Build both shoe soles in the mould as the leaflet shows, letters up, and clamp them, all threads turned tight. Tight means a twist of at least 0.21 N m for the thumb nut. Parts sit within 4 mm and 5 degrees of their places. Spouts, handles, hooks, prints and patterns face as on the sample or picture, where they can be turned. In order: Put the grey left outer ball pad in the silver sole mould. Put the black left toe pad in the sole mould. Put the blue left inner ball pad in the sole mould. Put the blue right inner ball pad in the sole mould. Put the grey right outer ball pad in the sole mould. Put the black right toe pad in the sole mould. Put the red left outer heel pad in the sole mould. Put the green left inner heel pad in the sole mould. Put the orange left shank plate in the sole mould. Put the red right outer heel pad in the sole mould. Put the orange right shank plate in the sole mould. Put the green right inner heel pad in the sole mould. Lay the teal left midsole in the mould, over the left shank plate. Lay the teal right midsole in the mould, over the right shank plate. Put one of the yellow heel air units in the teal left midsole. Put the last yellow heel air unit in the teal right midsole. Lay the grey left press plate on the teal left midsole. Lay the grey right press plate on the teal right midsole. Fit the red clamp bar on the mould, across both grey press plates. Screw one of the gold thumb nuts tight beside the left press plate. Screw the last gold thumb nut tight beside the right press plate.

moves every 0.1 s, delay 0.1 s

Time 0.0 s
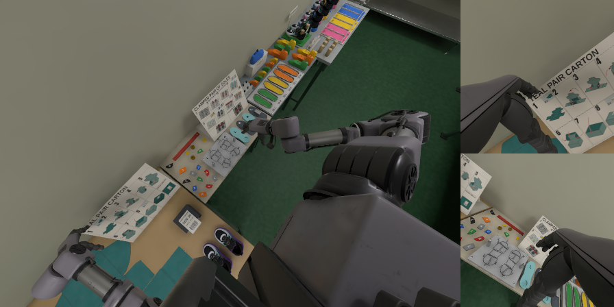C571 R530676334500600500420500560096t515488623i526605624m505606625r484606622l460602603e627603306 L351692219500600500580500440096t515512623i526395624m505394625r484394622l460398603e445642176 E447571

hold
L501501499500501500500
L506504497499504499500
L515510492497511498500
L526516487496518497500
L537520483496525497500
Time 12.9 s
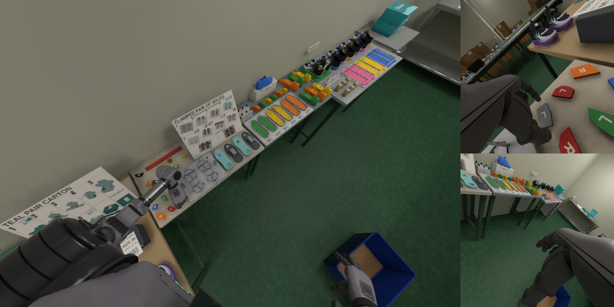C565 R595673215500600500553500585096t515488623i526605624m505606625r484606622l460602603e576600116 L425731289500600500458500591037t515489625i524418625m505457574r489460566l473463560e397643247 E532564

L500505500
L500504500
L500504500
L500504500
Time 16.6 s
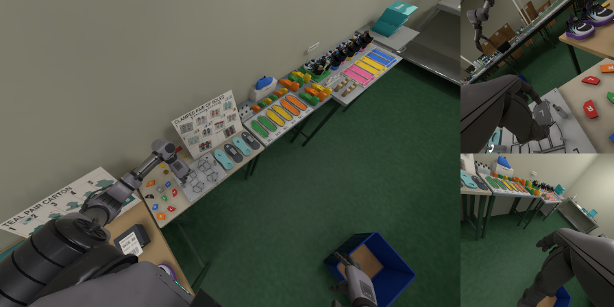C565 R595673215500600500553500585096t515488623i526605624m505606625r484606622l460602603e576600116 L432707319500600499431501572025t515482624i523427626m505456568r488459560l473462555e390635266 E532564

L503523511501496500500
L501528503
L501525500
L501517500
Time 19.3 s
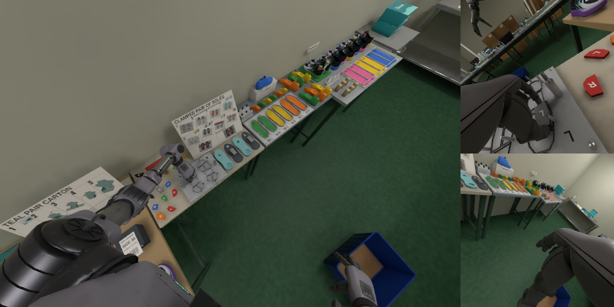C565 R595673215500600500553500585096t515488623i526605624m505606625r484606622l460602603e576600116 L433729323500600500427500568026t515482624i523427626m505456568r488459560l473462555e410641274 E532564

hold
Lt500501500i500499500
Lt500501500i500498500
Lt500502500i500497500
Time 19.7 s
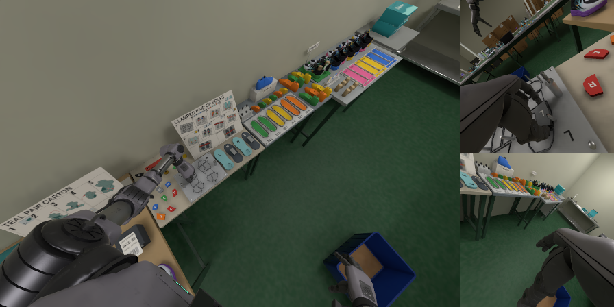C565 R595673215500600500553500585096t515488623i526605624m505606625r484606622l460602603e576600116 L433729323500600500427500568027t515484624i523427626m505456568r488459560l473462555e410641274 E532564

Lt500504500i501494500
Li501493500
Lt500501500m500500502r500500502l500500501
Li500499500m500500504r500501504l500501503
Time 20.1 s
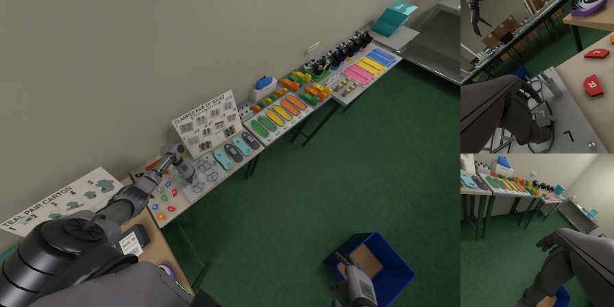C565 R595673215500600500553500585096t515488623i526605624m505606625r484606622l460602603e576600116 L433729323500600500427500568034t515488624i523420626m505456568r488459560l473462555e410641274 E532564

L500497500t500499500m500500505r500501504
L500492500i500501500m500500504r500501503l500500503
L500483500r500500502l500500502
L500475500
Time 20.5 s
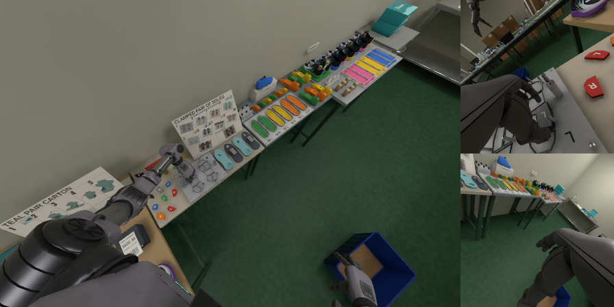C565 R595673215500600500553500585096t515488623i526605624m505606625r484606622l460602603e576600116 L434727323500600500427500568033t515487624i523420626m505457573r489460565l473462558e409641273 E532564

L499469500m500500501r500500501
L499467499
L494469497500502500500
L488475494500504500500
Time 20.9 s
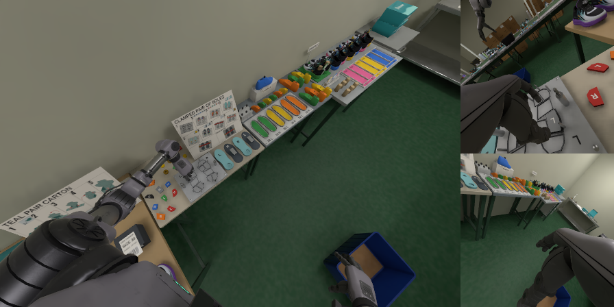C565 R595673215500600500553500585096t515488623i526605624m505606625r484606622l460602603e576600116 L433716323500600500427500568033t515487624i523420626m505457574r489460566l473462559e400639270 E532564

L480483490500507500500
L472489486499509500500
L465497482499512500500
L460501479499514500500
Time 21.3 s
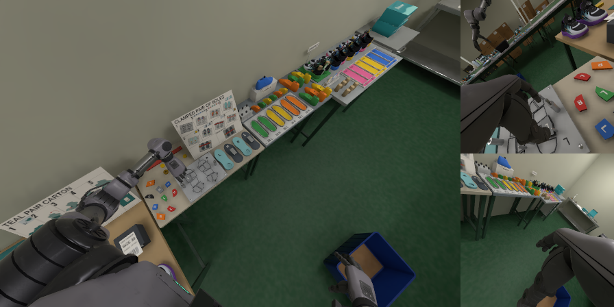C565 R595673215500600500553500585096t515488623i526605624m505606625r484606622l460602603e576600116 L424708318500600500435500576033t515487624i523420626m505457574r489460566l473462559e388633268 E532564

L458507478500515500500
L457513478500515500500
L458520479500514500500
L459524479500514500500
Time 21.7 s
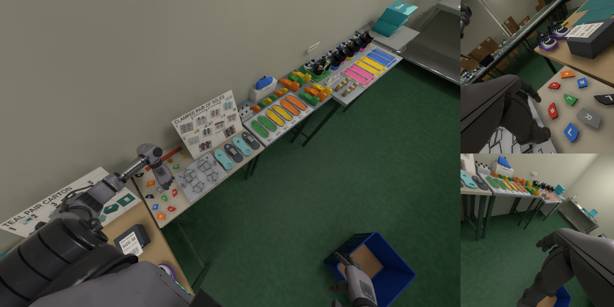C565 R595673215500600500553500585096t515488623i526605624m505606625r484606622l460602603e576600116 L407711309500600501452500588033t515487624i523420626m505457574r489460566l473462559e379627265 E532564

L460527479500514501500
L461528480500514501500
L462528480500514501500
L464526481500513500500
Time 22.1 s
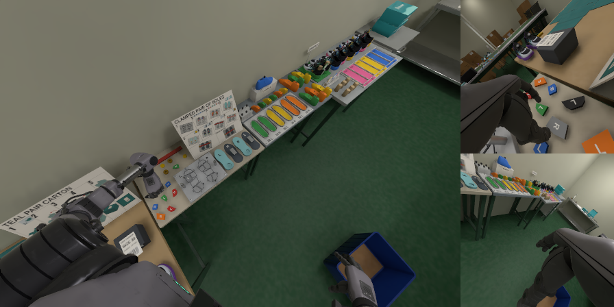C565 R595673215500600500553500585096t515488623i526605624m505606625r484606622l460602603e576600116 L392721302500600501468499595033t515487624i523420626m505457574r489460566l473462559e379628261 E532564

L472520485500510501500
L481514490500506501500
L491508496500503501500
L496504499
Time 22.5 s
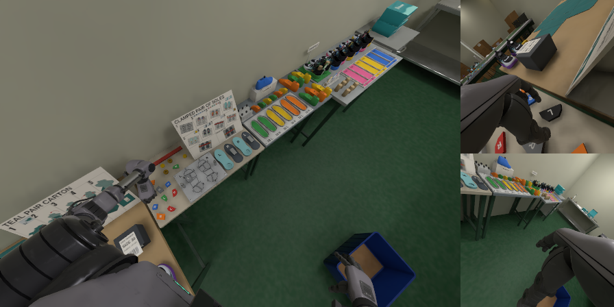C565 R595673215500600500553500585096t515488623i526605624m505606625r484606622l460602603e576600116 L380730296500600500482500598033t515487624i523420626m505457574r489460566l473462559e382631259 E532564

hold
hold
L500502501t500499500i500501500
L500504502t500496500i500505500
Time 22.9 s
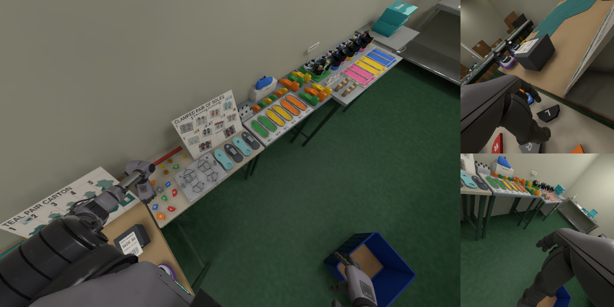C565 R595673215500600500553500585096t515488623i526605624m505606625r484606622l460602603e576600116 L379731295499600500483500598033t515487624i523420626m505457574r489460566l473462559e383632259 E532564

L501506502t500495500
L500506500i500505500
L500506499500500499500t500496500i500504500
L500504500t500501500i500501500
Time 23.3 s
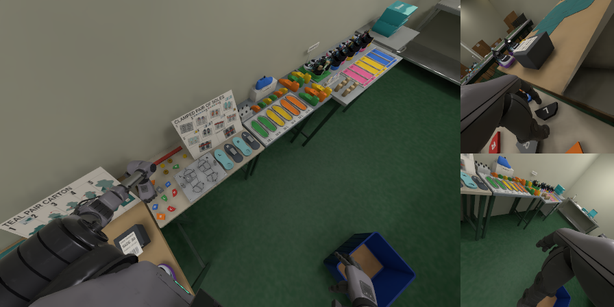C565 R595673215500600500553500585096t515488623i526605624m505606625r484606622l460602603e576600116 L379733296500600500483500598026t515482624i523426626m505457574r489460566l473462559e385634260 E532564

L500502501t500496499i500505499m500500498r500500499l500500499
Lt500499500i500501500m500499500r500500501l500500501
Li500501500m500500501r500500501l500500501
Lt500496500i500503500m500500499r500500499l500500499
Lm500500497r500500497l500500497
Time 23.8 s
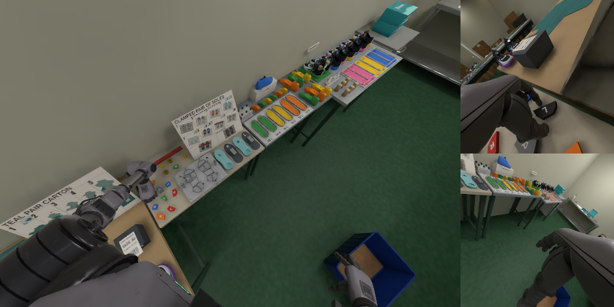C565 R595673215500600500553500585096t515488623i526605624m505606625r484606622l460602603e576600116 L379734296500600500483500598022t515480624i523429625m505456574r489460566l473462560e386634261 E532564

Li500504499m500500497
Lt500497500i500504500m500500497r500500497l500500497
Lt500497500i500503500m500500497
Lm500500497r500499498l500499498
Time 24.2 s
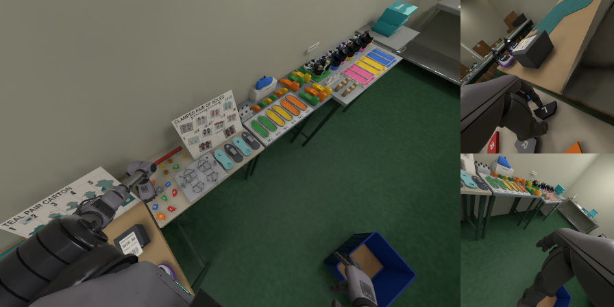C565 R595673215500600500553500585096t515488623i526605624m505606625r484606622l460602603e576600116 L379734296500600500483500598016t515476624i522434625m505456570r489460563l473462556e386634261 E532564

Lt500496499i500503499r500499498
hold
hold
L505495504500498500500
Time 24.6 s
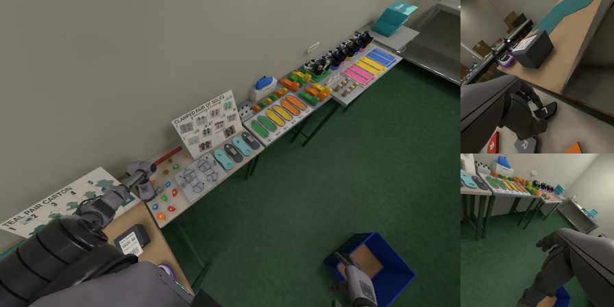C565 R595673215500600500553500585096t515488623i526605624m505606625r484606622l460602603e576600116 L379734296500600500483500598011t515472623i522436624m505456568r489459560l473462555e386634261 E532564

L511489508500497500500
L520480515500494500500
L528474520500491500500
L533472525500490500500
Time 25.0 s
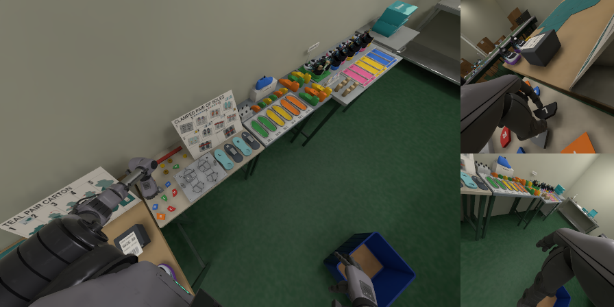C565 R595673215500600500553500585096t515488623i526605624m505606625r484606622l460602603e576600116 L385728300500600500477500597011t515472623i522436624m505456568r489459560l473462555e384633261 E532564

L537474528500489499500
L539480529500488499500
L538487529499488499500
L540493529499487500500
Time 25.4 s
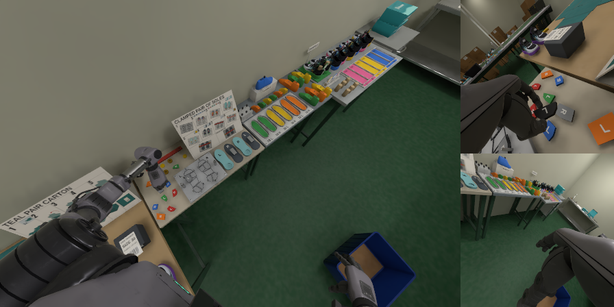C565 R595673215500600500553500585096t515488623i526605624m505606625r484606622l460602603e576600116 L400719311500600501461499592011t515472623i522436624m505456568r489459560l473462555e384631265 E532564

L540497529500487500500
L539499528500488500500
L539500529500488500500
L538500528500489500500
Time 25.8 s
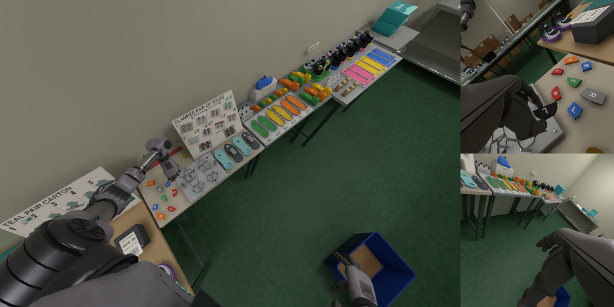C565 R595673215500600500553500585096t515488623i526605624m505606625r484606622l460602603e576600116 L416717323500600500446500584011t515472623i522436624m505456568r489459560l473462555e396635273 E532564

L536501527501489500500
L530501523501490500500
L524503518500492500500
L515505511500495500500i500502500
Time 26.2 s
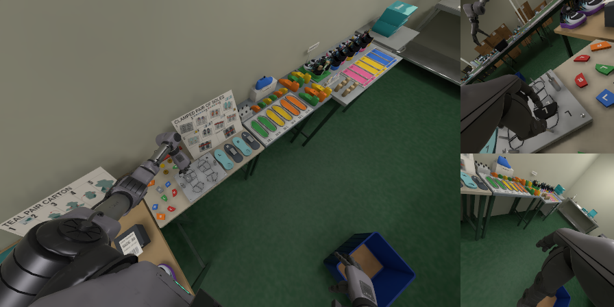C565 R595673215500600500553500585096t515488623i526605624m505606625r484606622l460602603e576600116 L429718332500600500435500576011t515472623i522436624m505456568r489459560l473462555e408637281 E532564

L508507505
L501506501
Lt501498500
hold
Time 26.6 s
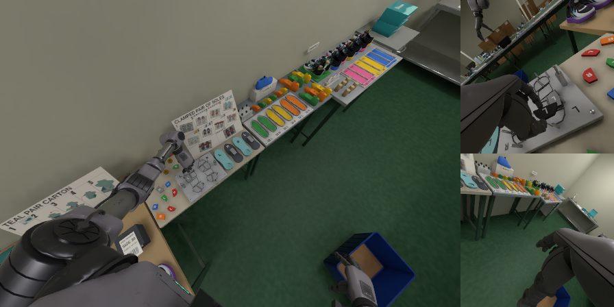C565 R595673215500600500553500585096t515488623i526605624m505606625r484606622l460602603e576600116 L433720335500600500432500573011t515473623i522437625m505456568r489459560l473462555e414637284 E532564

L500500500
Lt500498500i500502500
hold
L500501500i500503500
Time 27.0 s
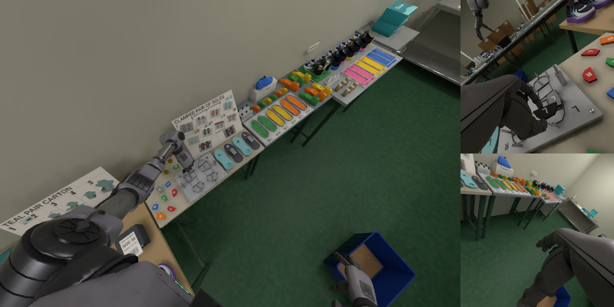C565 R595673215500600500553500585096t515488623i526605624m505606625r484606622l460602603e576600116 L433720335500600500432500573011t515472624i522437625m505456568r489459560l473462555e414637284 E532564

L500506500t500497499
L501511499i500504499
L502516499t501496500
L502518500
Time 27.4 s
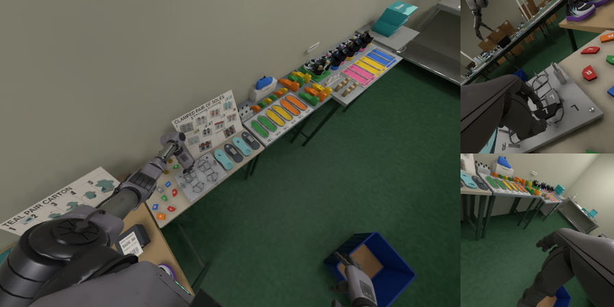C565 R595673215500600500553500585096t515488623i526605624m505606625r484606622l460602603e576600116 L433723335500600500432500573010t515472624i522437625m505456568r489459560l473462555e416637286 E532564

L501515500500501500500
L500511500t501495499
L500506500
L500504500
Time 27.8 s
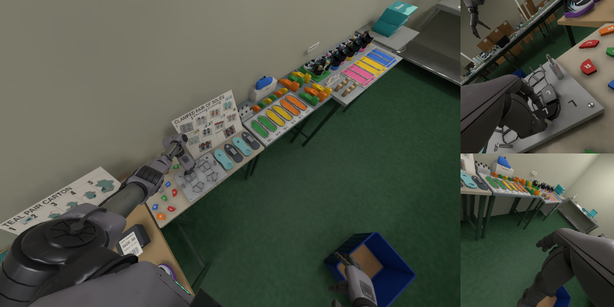C565 R595673215500600500553500585096t515488623i526605624m505606625r484606622l460602603e576600116 L433729335500600500432500574010t515472624i522437625m505456568r489459560l473462555e423635291 E532564

hold
hold
hold
L500500500
hold
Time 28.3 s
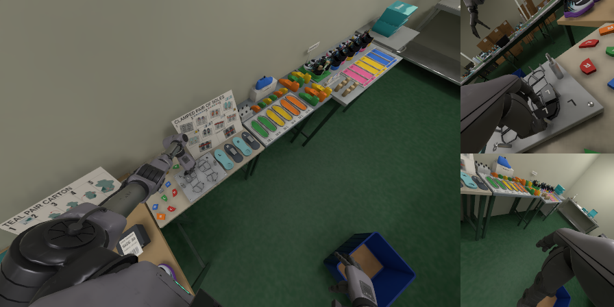C565 R595673215500600500553500585096t515488623i526605624m505606625r484606622l460602603e576600116 L433729335500600500432500574010t515471624i522437625m505456568r489459560l473462555e424634292 E532564

hold
hold
Lt500497499
L500501500t500499500i500502500
L500501499t500501500i500499500
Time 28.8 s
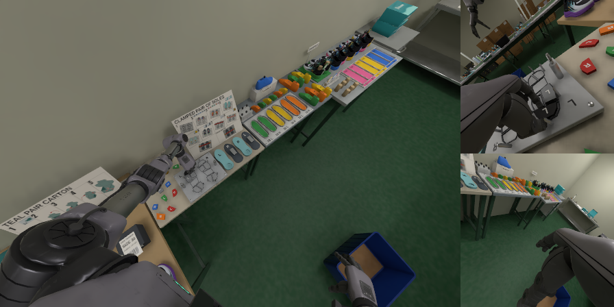C565 R595673215500600500553500585096t515488623i526605624m505606625r484606622l460602603e576600116 L433729335500600500432500574010t515472624i522437625m505456568r489459560l473462555e424634292 E532564

hold
L501502499i500499500
Lt500501500i500498500
Lt500502500i500496501
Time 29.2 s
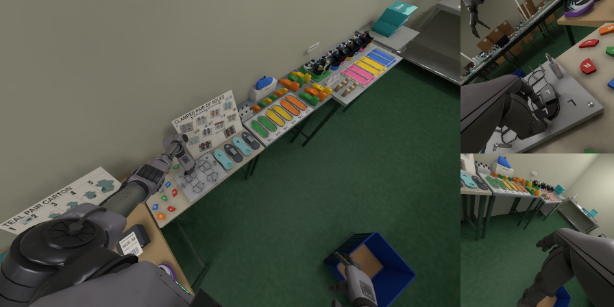C565 R595673215500600500553500585096t515488623i526605624m505606625r484606622l460602603e576600116 L433729335500600500432500574012t515473624i522437625m505456568r489459560l473462555e424634292 E532564

Lt501506500i501491501m500500501r500500501l500500501
Lt500507500i501487501m500500504r500501503l500501503
L500501499i501491500m500500505r500501504l500501504
Li500497500m500500504r500500504
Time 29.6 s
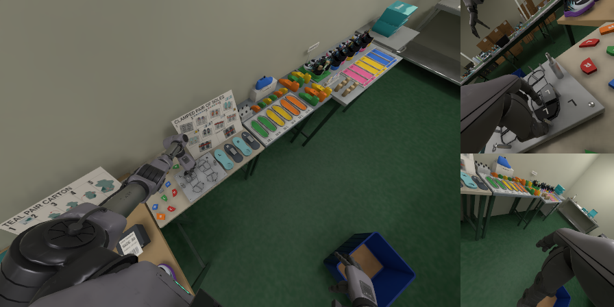C565 R595673215500600500553500585096t515488623i526605624m505606625r484606622l460602603e576600116 L433729335500600500432500574023t515479624i523427626m505456570r489460562l473462557e425634292 E532564

Li500501500r500500503
Lm500500501l500500501
L500496501m500500501
L500490500
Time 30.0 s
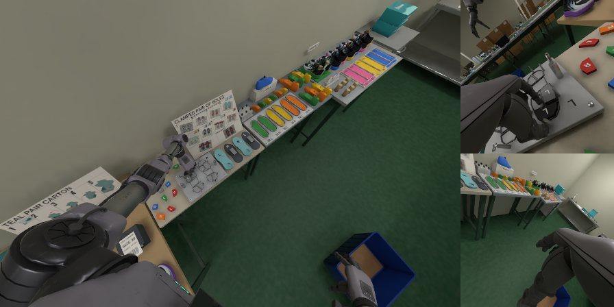C565 R595673215500600500553500585096t515488623i526605624m505606625r484606622l460602603e576600116 L433729335500600500432500574024t515481624i523426626m505456573r489460566l473463559e424634292 E532564

L499481500500499500500
L499475499500497500500
L496477498501489499500
L492484495501479499500
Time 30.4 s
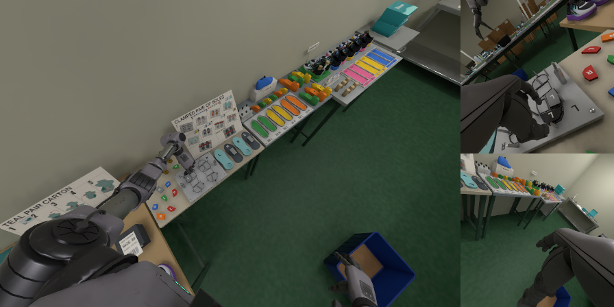C565 R595673215500600500553500585096t515488623i526605624m505606625r484606622l460602603e576600116 L433721335500600500430500572025t515481624i523426626m505456574r489460566l473462559e416637285 E532564

L487493491501467499500
L486498490501459498500
L484500489502453498500
L483500489502452498500
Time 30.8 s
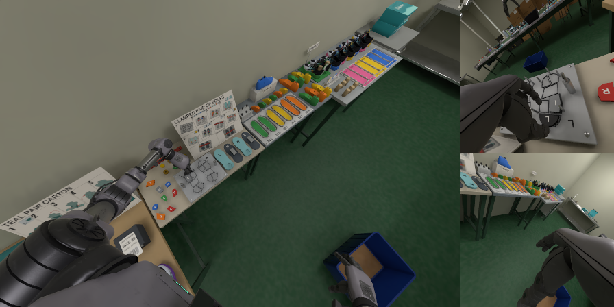C565 R595673215500600500553500585096t515488623i526605624m505606625r484606622l460602603e576600116 L428718332500600502405499531025t515481624i523426626m505456574r489460566l473462559e396636273 E532564

L484500489503452498500
L484501489503452499500
L484501490503455500500
L485501491503457500500
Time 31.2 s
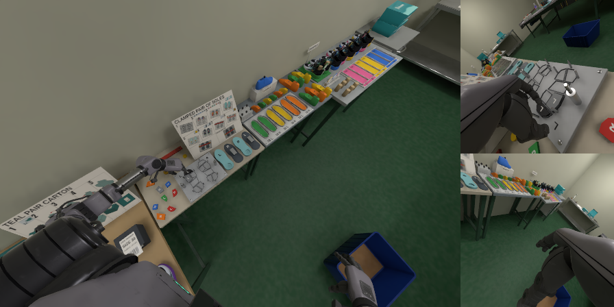C565 R595673215500600500553500585096t515488623i526605624m505606625r484606622l460602603e576600116 L422718328499600504403500474025t515481624i523426626m505456574r489460566l473462559e377628257 E532564

L487500492503459500500
L488500492503461500500
L488500492503463501500
L487501492503462502500
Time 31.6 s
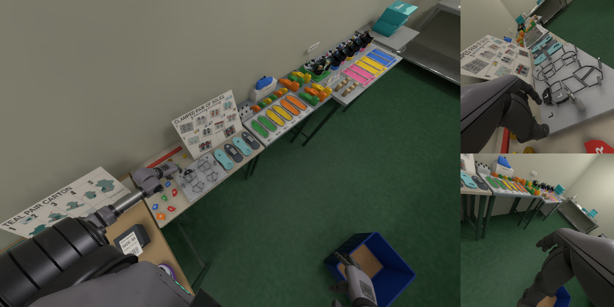C565 R595673215500600500553500585096t515488623i526605624m505606625r484606622l460602603e576600116 L416718324496600505438501422025t515481624i523426626m505456574r489460566l473462559e376628241 E532564

L487502492502461502500
L487502492502458502500
L486501492501456502500
L485504491501453502500
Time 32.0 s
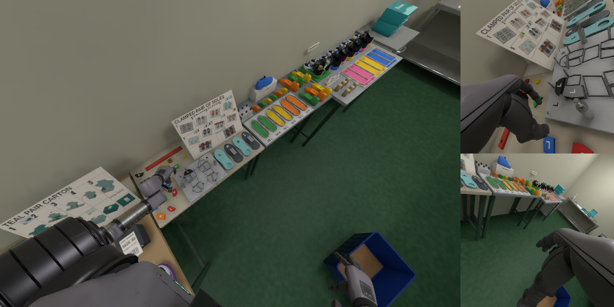C565 R595673215500600500553500585096t515488623i526605624m505606625r484606622l460602603e576600116 L411718321492600503481501402025t515481624i523426626m505456574r489460566l473462559e382633230 E532564

L484510491501452503500
L484518491500453503500
L484525491499455503500
L487526493499462502500
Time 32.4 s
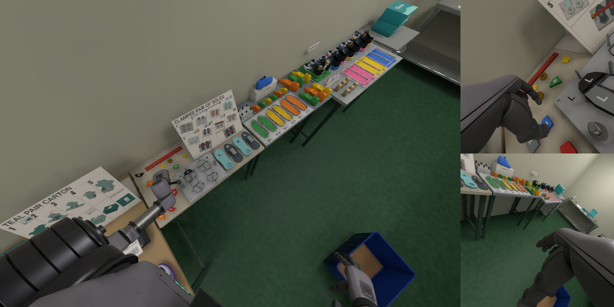C565 R595673215500600500553500585096t515488623i526605624m505606625r484606622l460602603e576600116 L404723316490599496552502414025t515481624i523426626m505456574r489460566l473462559e393640227 E532564

L491521494499471502500
L495513496499483501500
L497507498
hold
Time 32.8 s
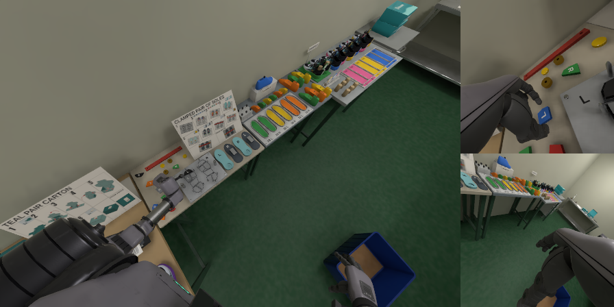C565 R595673215500600500553500585096t515488623i526605624m505606625r484606622l460602603e576600116 L401730314490599492578502438025t515481624i523426626m505456574r489460566l473462559e403645232 E532564

hold
hold
L500505501499499501500t500497500i500503500
L499510501499498501500t500495500i499505500
L500509501t500495500i499505500
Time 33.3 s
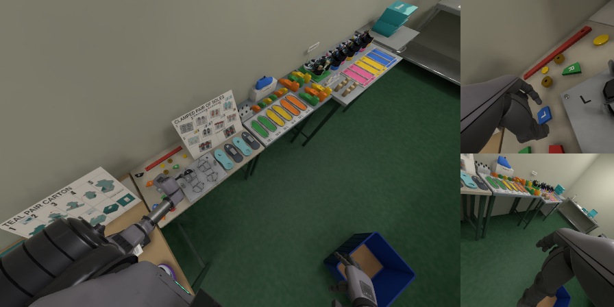C565 R595673215500600500553500585096t515488623i526605624m505606625r484606622l460602603e576600116 L401731314490599491579503438024t515481624i523427626m505456574r489460566l473462559e404646234 E532564

L500505500t500496500i499505500
Lt500496500i499505500
Lt500495500i499506500
Lt500495500i499506500
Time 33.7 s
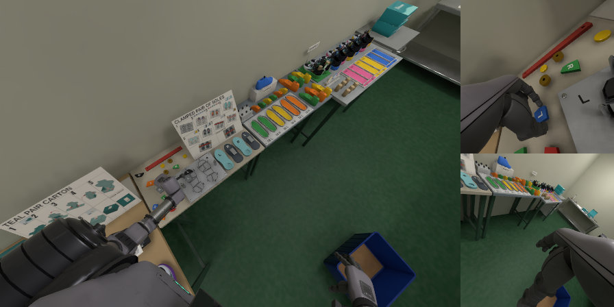C565 R595673215500600500553500585096t515488623i526605624m505606625r484606622l460602603e576600116 L401733315489599491579503439016t515476624i522433626m505456574r489460566l473462559e405647235 E532564

Lt500495500i499507500
Lt501497499i500505498
Lt501495499i499506498m500500498r500500498l500500498
L501502498499501499500m500500497r500500497
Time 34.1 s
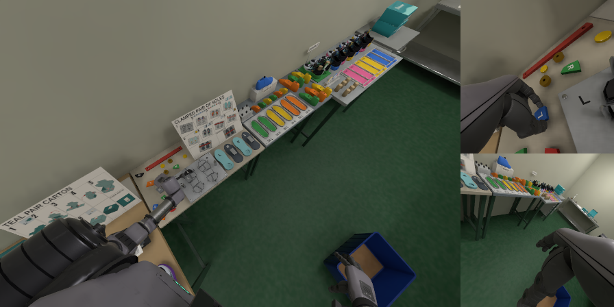C565 R595673215500600500553500585096t515488623i526605624m505606625r484606622l460602603e576600116 L401733315489599491579503439012t514473625i522435627m505456574r489460566l473462559e405647235 E532564

L505497500499505499500t501496499m500500497l500500497
L510491502499512500500m500500497r500500497
L520479506500524500500
L527470509500534499500i500504499m500500498r500499498l500499499
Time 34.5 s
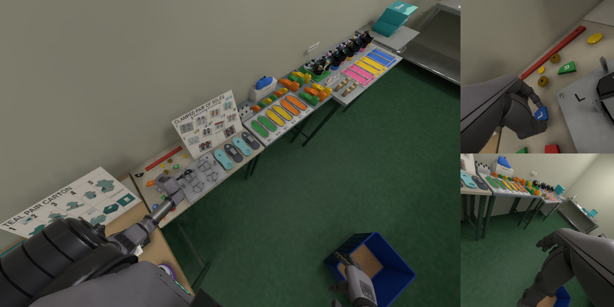C565 R595673215500600500553500585096t515488623i526605624m505606625r484606622l460602603e576600116 L403732315489599491574502433012t514473624i522436626m505456571r489460563l473462556e404646233 E532564

L533467511500542499500
L534471512500544499500
L536480513500546499500
L537489513500547499500
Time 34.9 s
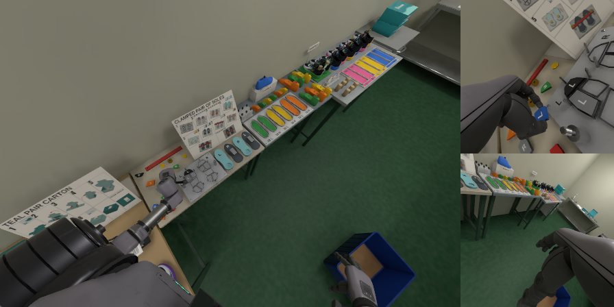C565 R595673215500600500553500585096t515488623i526605624m505606625r484606622l460602603e576600116 L413721319486599496538502407012t514474624i522436626m505456569r489459561l473462555e398643227 E532564

L537496512500546499500
L536499512500546499500
L534501513500544499500
L532503512500541499500
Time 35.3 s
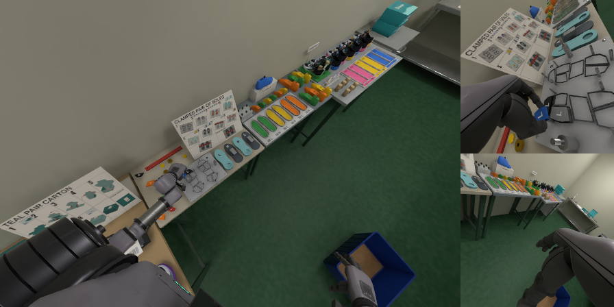C565 R595673215500600500553500585096t515488623i526605624m505606625r484606622l460602603e576600116 L428717324487599505475501403012t514473624i522436626m505456569r489459561l473462555e396642229 E532564

L524505509500530498500
L516507505500521498500
L507506502500510499500
L502503501
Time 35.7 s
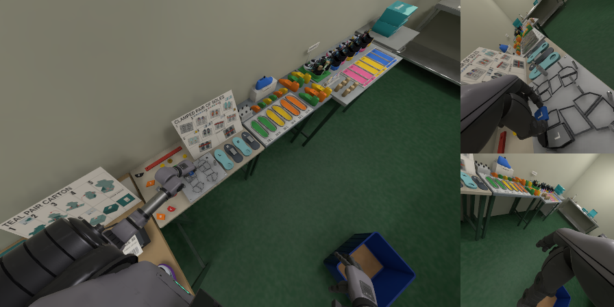C565 R595673215500600500553500585096t515488623i526605624m505606625r484606622l460602603e576600116 L440719328492599511429502429012t514473624i522436626m505456569r489459561l473462555e397643237 E532564

hold
hold
hold
L501504501497500504500
